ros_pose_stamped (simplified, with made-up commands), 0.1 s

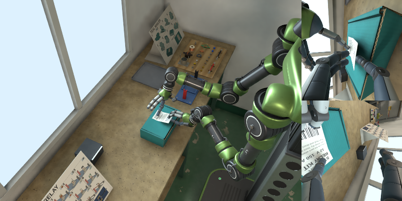R 632 14 961, 18 84 -51, 12 50 86, 126, tips 0 -74 146, 12 74 147, -12 74 147. L 533 -15 915, 92 -4 -40, -40 1 -92, 15, tips 0 18 146, 12 -14 147, -12 -14 146. Base. Camera 177 979 2243, 30 -60 -75, -90 -44 0
right_pose: {position: {x: 0.6323, y: 0.0141, z: 0.9606}, orientation: {x: 0.097, y: 0.863, z: 0.493, w: 0.051}}
right_gripper: {position: 0.1261}
right_thumb: {thumb_x: 0.0000, thumb_y: -0.0739, thumb_z: 0.1457}
right_index: {index_x: 0.0115, index_y: 0.0744, index_z: 0.1470}
right_middle: {middle_x: -0.0115, middle_y: 0.0743, middle_z: 0.1469}
left_pose: {position: {x: 0.5335, y: -0.0151, z: 0.9146}, orientation: {x: -0.580, y: 0.601, z: -0.397, w: 0.380}}
left_gripper: {position: 0.0149}
left_thumb: {thumb_x: 0.0000, thumb_y: 0.0178, thumb_z: 0.1462}
left_index: {index_x: 0.0115, index_y: -0.0143, index_z: 0.1468}
left_middle: {middle_x: -0.0115, middle_y: -0.0142, middle_z: 0.1462}
base: {forward: 0.0000, left: 0.0000, turn_left: 0.000}

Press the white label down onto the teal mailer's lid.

right_pose: {position: {x: 0.6319, y: 0.0127, z: 0.9490}, orientation: {x: 0.093, y: 0.859, z: 0.500, w: 0.052}}
right_thumb: {thumb_x: 0.0000, thumb_y: -0.0998, thumb_z: 0.1302}
right_middle: {middle_x: -0.0115, middle_y: 0.0742, middle_z: 0.1470}
left_pose: {position: {x: 0.5284, y: -0.0145, z: 0.9115}, orientation: {x: -0.581, y: 0.604, z: -0.393, w: 0.378}}
left_gripper: {position: 0.0192}
left_thumb: {thumb_x: 0.0000, thumb_y: 0.0225, thumb_z: 0.1459}
left_middle: {middle_x: -0.0115, middle_y: -0.0136, middle_z: 0.1462}
base: {forward: -0.0001, left: 0.0000, turn_left: 0.000}
